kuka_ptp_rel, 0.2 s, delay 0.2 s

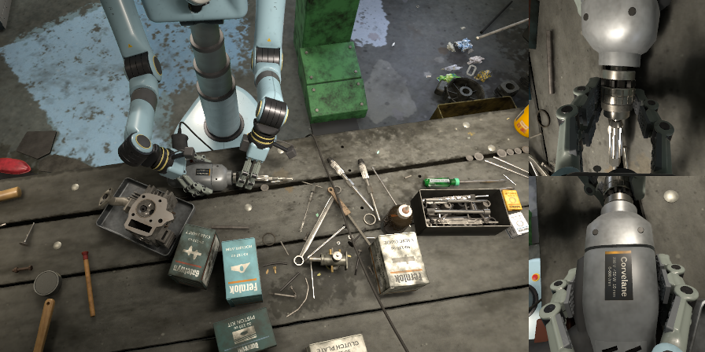R joints 37 -12 71 32 -97 107, 564 16 22, 2 68 -73, 100 -5 -2, 80. L joints 27 -6 96 15 -95 -92, 579 124 28, 38 -36 -85, -90 5 -43, 35. Torso joints 396. Camera 1063 175 1019, -45 0 -90, 5 100 -2

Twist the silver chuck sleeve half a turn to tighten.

R: PTP_REL {A1 -0.21, A2 0.32, A3 0.15, A4 1.31, A5 0.38, A6 0.08}
R: GRIP(71.0)
L: PTP_REL {A1 -5.23, A2 -0.49, A3 3.62, A4 0.80, A5 10.17, A6 -5.67}
L: GRIP(0.2)
